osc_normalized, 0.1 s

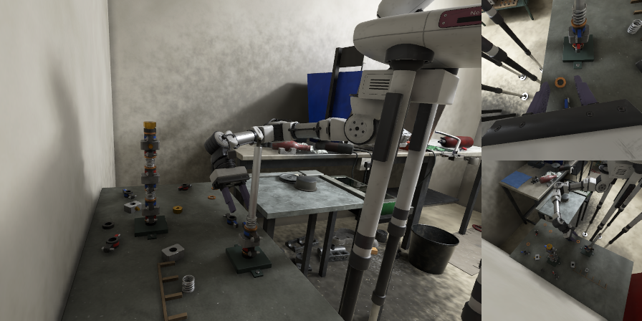R 391 401 842, -71 10 -70, 14 99 0, 48. Base. Camera -127 906 1167, 70 -67 -25, -67 -74 8

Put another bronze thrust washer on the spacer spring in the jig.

[0.006, -0.017, -0.047, 0.000, 0.005, 0.017, 0.12, 0.000, 0.000, 0.000]
